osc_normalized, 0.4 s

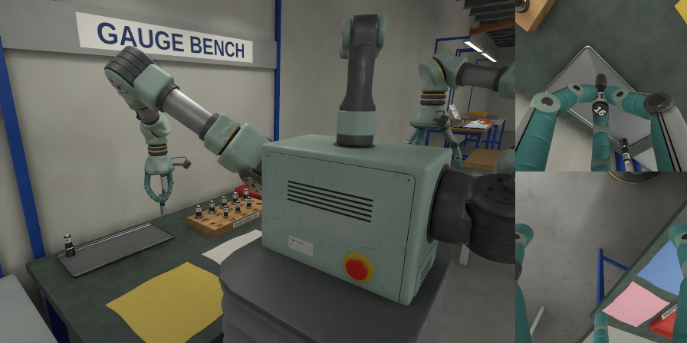R 453 -21 1181, 0 0 -100, 0 100 0, 142, tips 0 -82 147, 71 41 147, -71 41 147. L 31 652 1023, 0 0 -100, -27 -96 0, 9, tips 0 12 145, 11 -6 146, -12 -7 146. Base. Camera -482 -213 1372, 73 63 -26, 65 -76 0

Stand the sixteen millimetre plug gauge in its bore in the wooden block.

[0.000, 0.000, 0.000, 0.000, 0.000, 0.000, -1.00, 0.000, 0.000, 0.000, 0.000, 0.000, 0.000, 0.000, 0.000, 0.000, 0.515, -0.193, -0.001, 0.000, 0.000, 0.000, 0.83, 0.000, 0.000, 0.000, -0.008, -0.007, -0.001, -0.005, 0.007, -0.001, 0.000, 0.000, 0.000]
